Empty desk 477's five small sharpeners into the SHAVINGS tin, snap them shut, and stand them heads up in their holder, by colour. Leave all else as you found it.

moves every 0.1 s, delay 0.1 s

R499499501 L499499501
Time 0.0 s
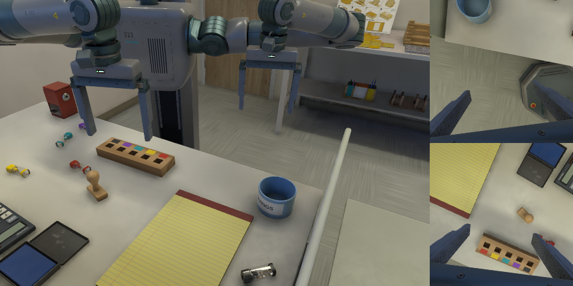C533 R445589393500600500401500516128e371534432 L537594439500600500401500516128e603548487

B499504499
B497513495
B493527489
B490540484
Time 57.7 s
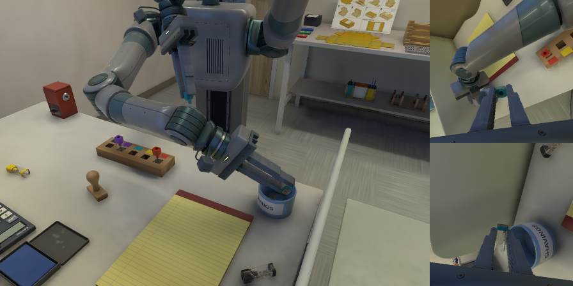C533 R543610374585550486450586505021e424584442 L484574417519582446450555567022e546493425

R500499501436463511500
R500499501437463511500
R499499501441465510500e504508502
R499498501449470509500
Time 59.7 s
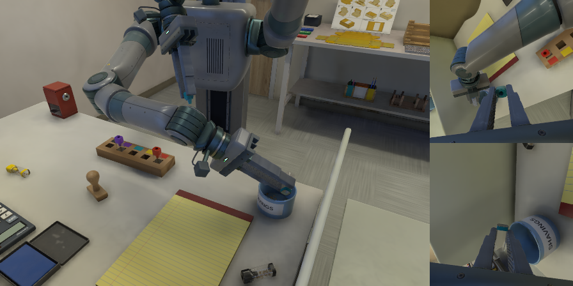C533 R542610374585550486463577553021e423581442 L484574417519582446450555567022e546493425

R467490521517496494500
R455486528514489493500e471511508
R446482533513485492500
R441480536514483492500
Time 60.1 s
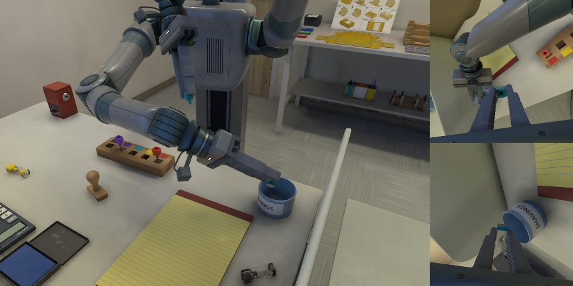C533 R531607380589546500465569563021e415584444 L484574417519582446450555567022e546493425

R439479538514481491500
R437479538515481491500
R437478538515481491500
R436479538515481491500e481506508
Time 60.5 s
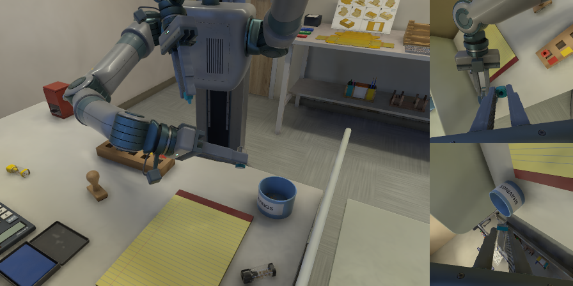C533 R512601391590536522458562566021e406587447 L484574417519582446450555567022e546493425

R438479537514482491500e483505507
R442480534513483491500e486503506 L500501499
R452483528511486493500 L503513492501501501500
R464487521508489495500 L506525483503501502500
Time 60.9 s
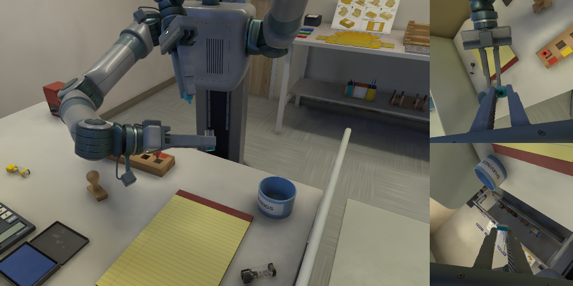C533 R495595401588524542453557567021e400589450 L484575417519582446450555567022e547494424

R478492514505492497500 L508530481506500502500
L507527483509498501500
L505520489509498500500
L503514494508498500500
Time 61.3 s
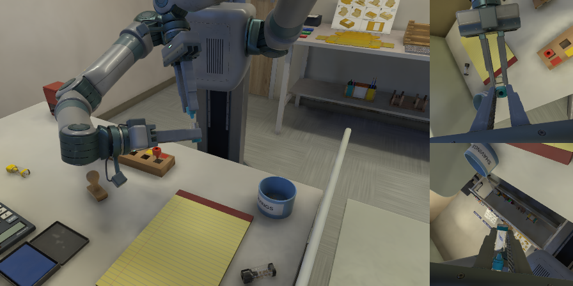C533 R489594404585519549449555566021e400589450 L486584411518587453449549571022e551501419

R499499502500500500500 L502508497505499500500
L501503499503499500500
hold
hold
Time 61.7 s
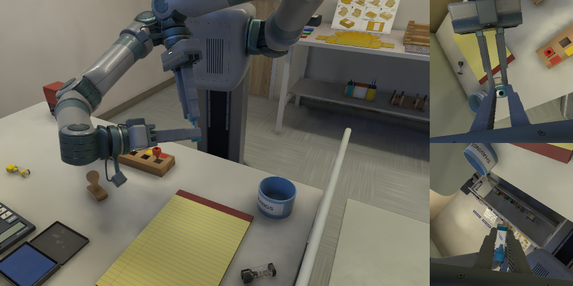C533 R489594405585519549449555566021e399589450 L486586410519589458448546572022e552504417

R500499501
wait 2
L501501500
L501502500500499500500
L501502499
L500500498
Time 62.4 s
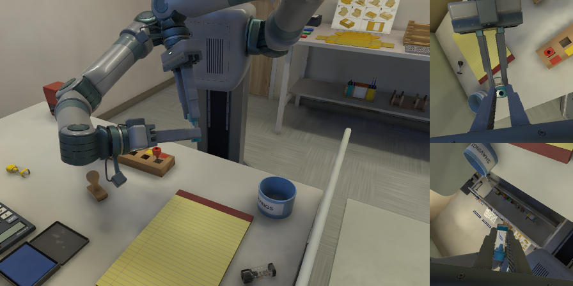C533 R489594405585519549449555566021e399589450 L486586410519589458448545572022e552504417

L499498497
L499497496
L499497496
hold
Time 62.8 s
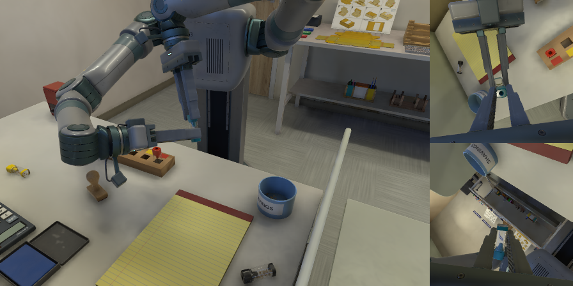C533 R489594404585519549450555567021e399589450 L486586409519589458447545572022e552504417

L500499498496501501500
R501499502500500500500 L501501499492502501500
L501503499487504501500
L501504500486504501500
